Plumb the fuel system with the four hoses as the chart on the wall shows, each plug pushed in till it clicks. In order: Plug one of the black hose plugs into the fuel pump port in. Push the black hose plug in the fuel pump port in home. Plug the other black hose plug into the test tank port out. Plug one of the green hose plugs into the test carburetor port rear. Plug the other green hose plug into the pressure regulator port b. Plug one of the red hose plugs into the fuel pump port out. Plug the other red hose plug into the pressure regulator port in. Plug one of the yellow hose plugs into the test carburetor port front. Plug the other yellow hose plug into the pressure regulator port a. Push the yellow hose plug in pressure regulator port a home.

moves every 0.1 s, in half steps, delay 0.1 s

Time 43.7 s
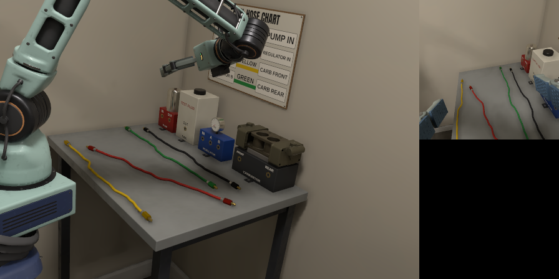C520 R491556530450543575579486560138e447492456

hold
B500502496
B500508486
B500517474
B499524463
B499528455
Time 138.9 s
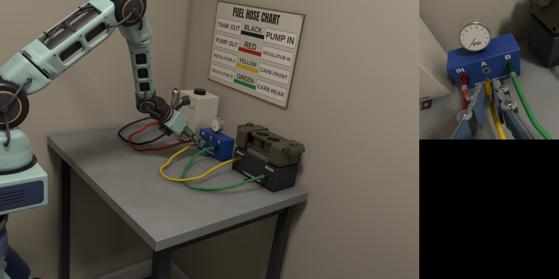C520 R505632595562560551563500422015e449517511

R505502504
R513502510497502500500
R517504513
R516502515
R516498512
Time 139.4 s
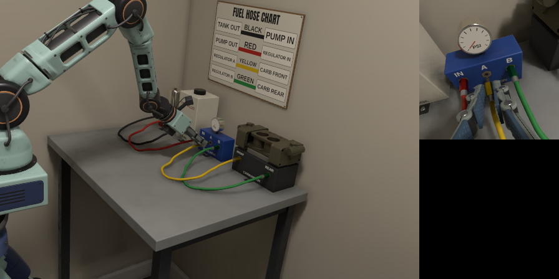C520 R508633598562561549562499422015e448519512

R514498511
R513500510
R513500513
R517498513505500504500
R516496512514500511500
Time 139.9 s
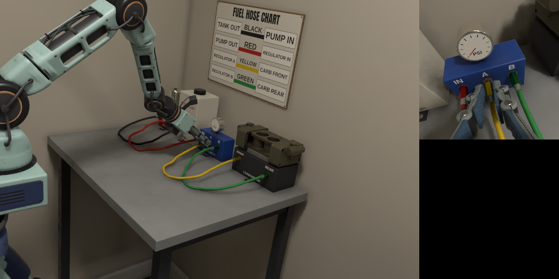C520 R510632600562562549562500422015e449520514

R520496513522500514500
R521496511525500514500
R523496513525502514500
R523496515521502511500e556538447
R523496515517500508500e549538452
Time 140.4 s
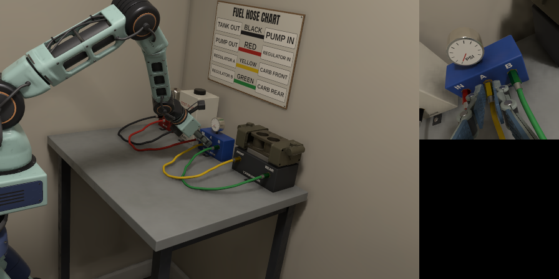C520 R512633600552561560560523424015e459523503

R520494513512500504500e534530468
R514496511508502499500e523522480
R506496505e517516485
R502498501e513512487
R498498499
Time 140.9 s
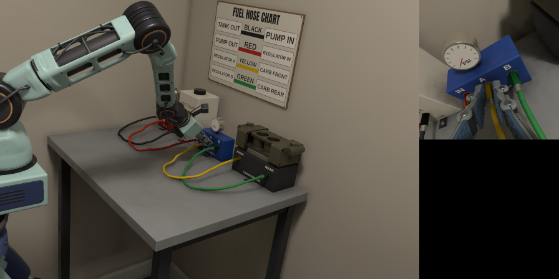C520 R513633600550559563559530425014e467529494

R498498499
hold
hold
R505498504
R510496507498500499500
R511496511490500493500
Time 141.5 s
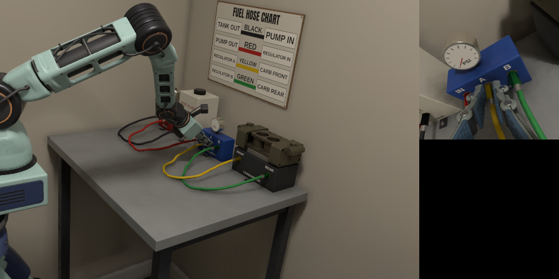C520 R513633600550559564559530425014e467530493

R513496515485500483500
R515496517483500479500
R515496517480500480500
R515496517480500480500
R515496519483500479500
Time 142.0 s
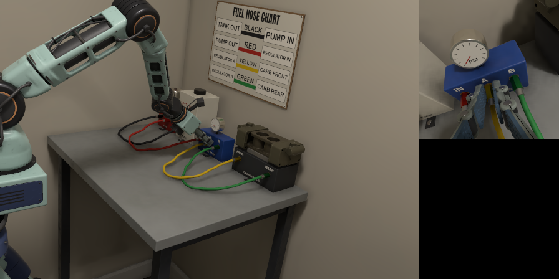C520 R513632601557562553562510422014e458524505

R517496518490502487500
R518496516498502493500
hold
hold
R507500508
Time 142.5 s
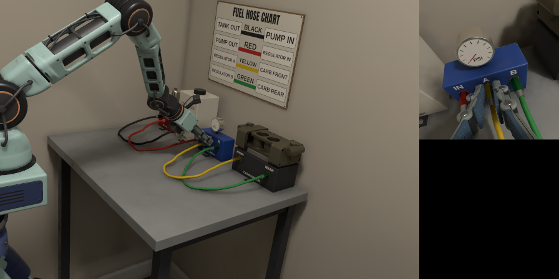C520 R512632601561562549562500422014e453523511

R500502500
R497502498
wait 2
R500500500
hold
R502500501
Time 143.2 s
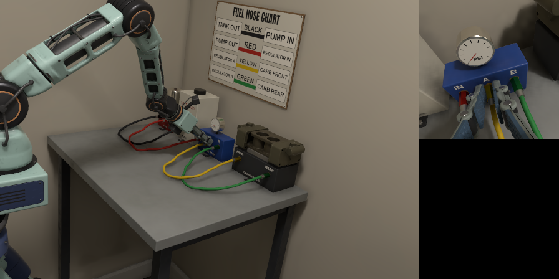C520 R512632601563561549562500421014e454523511

hold
hold
R500500500500500500510
hold
hold
hold
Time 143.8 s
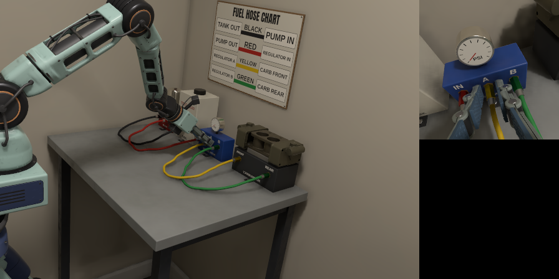C520 R512632601562561549562500421024e454523511

R498500499500498500500
R494500495
R492500494501498498500
hold
hold
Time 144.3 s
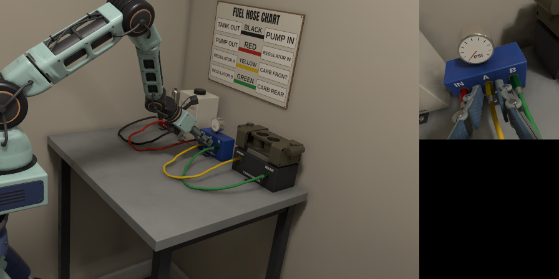C520 R511632600562560550563500422024e454522510

R500500500
hold
R500500500500500500475
hold
hold
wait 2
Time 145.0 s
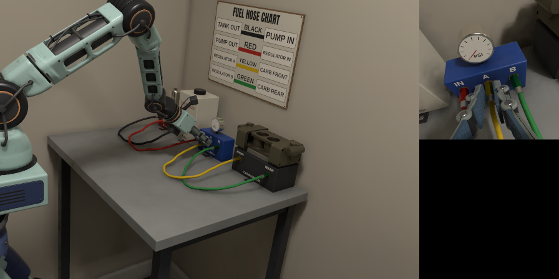C520 R511632600562560550563500422015e454522510

hold
hold
hold
R505498504
R510498507502500501500
R512496507510500507500
